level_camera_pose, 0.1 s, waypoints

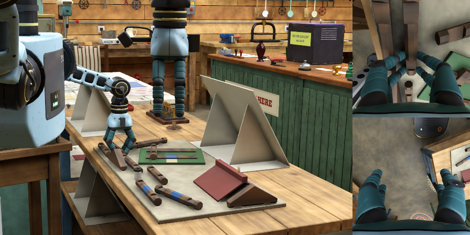R -11 167 953, 0 100 0, 0 0 100, 112, tips 19 -66 131, 19 66 131, -19 66 131, -19 -66 131. L -192 486 1811, 0 100 0, 93 0 37, 19, tips 19 17 131, 19 -18 132, -19 -17 131, -19 18 131. Base. Camera 516, 0 20 98, 100 -1 0
R497542488500600500500500600112t500500500i500500500m500500500r500500500 L452622703500600500593500537019t500500500i500500500m500500500r500500500 B500500500

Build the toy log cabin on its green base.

L452622703500600500593500536001t500477487i500537477m500536478r500465478
